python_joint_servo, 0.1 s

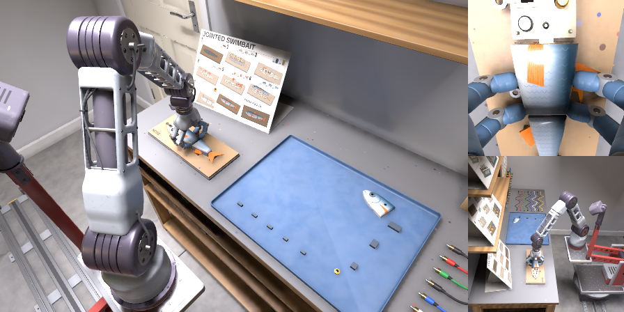R joints -34 27 114 3 38 32, 725 292 27, 0 5 -100, 100 -1 0, 50, tips 18 -33 133, 18 33 131, -18 29 131, -18 -29 131. Torso joints 303. Base. Camera 290 -466 806, 44 54 -72, 70 -71 -9
arm.servo_j([-0.597, 0.473, 1.981, 0.061, 0.661, 0.555])
arm.gripper.move(0.050)
arm.move_thumb(0.018, -0.033, 0.133)
arm.move_index(0.018, 0.033, 0.131)
arm.move_middle(-0.018, 0.029, 0.131)
arm.move_ring(-0.018, -0.029, 0.131)
torso.move(0.303)
base.move(0.000, 0.000, 0.000)

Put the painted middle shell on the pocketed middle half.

arm.servo_j([-0.597, 0.471, 1.979, 0.060, 0.668, 0.557])
arm.gripper.move(0.051)
arm.move_thumb(0.018, -0.032, 0.133)
arm.move_index(0.018, 0.034, 0.134)
arm.move_middle(-0.018, 0.030, 0.131)
arm.move_ring(-0.018, -0.030, 0.130)
